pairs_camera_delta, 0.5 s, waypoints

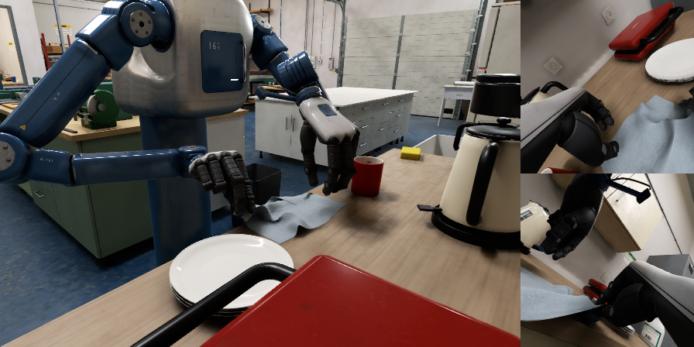R -37 75 695, 39 77 -51, 31 -63 -72, 0, tips 21 58 177, 36 72 179, 8 70 176, -14 61 79, -31 60 72. L 146 21 754, 2 95 32, -54 -26 80, 35, tips 21 -38 177, 34 -95 178, 9 -95 178, -14 -57 94, -30 -55 84. Camera 344, 0 -95 -32

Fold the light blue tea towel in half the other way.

R: position x=+0 y=-1 z=+1 rotation rx=+0.0 ry=+0.0 rz=-0.1 thumb thumb_x=+4 thumb_y=+35 thumb_z=-15 index index_x=-7 index_y=-17 index_z=-7 middle middle_x=-1 middle_y=-11 middle_z=-6 ring ring_x=+0 ring_y=+0 ring_z=+0 little little_x=+1 little_y=+0 little_z=+0 | L: position x=-27 y=+48 z=+0 rotation rx=-1.0 ry=+0.1 rz=+0.0 grip=+1 thumb thumb_x=+0 thumb_y=+0 thumb_z=+0 index index_x=-1 index_y=-1 index_z=+0 middle middle_x=+0 middle_y=+0 middle_z=+0 ring ring_x=+0 ring_y=+0 ring_z=-1 little little_x=+0 little_y=+0 little_z=+0
